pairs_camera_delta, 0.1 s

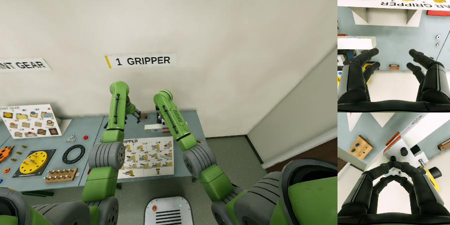R 6 46 776, 13 45 88, -82 -45 35, 0, tips 19 -6 147, 18 6 146, -18 5 146, -18 -6 146. L -243 49 749, -1 64 77, -100 5 -6, 67, tips 18 41 147, 18 -41 147, -18 -41 147, -18 41 147. Base. Camera 1680, 0 -66 -75

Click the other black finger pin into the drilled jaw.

R: position x=+1 y=+6 z=+6 rotation rx=-0.2 ry=+0.4 rz=-0.3 grip=+1 thumb thumb_x=+0 thumb_y=+7 thumb_z=-3 index index_x=+0 index_y=-10 index_z=-4 middle middle_x=+0 middle_y=-9 middle_z=-4 ring ring_x=+0 ring_y=+9 ring_z=-4 | L: position x=+0 y=-1 z=+1 rotation rx=-0.1 ry=+0.0 rz=+0.0 grip=-1 index index_x=+0 index_y=+0 index_z=+0 middle middle_x=+0 middle_y=+0 middle_z=+0 ring ring_x=+0 ring_y=+0 ring_z=+0 | base forward=+0 left=+0 turn_left=+0.0
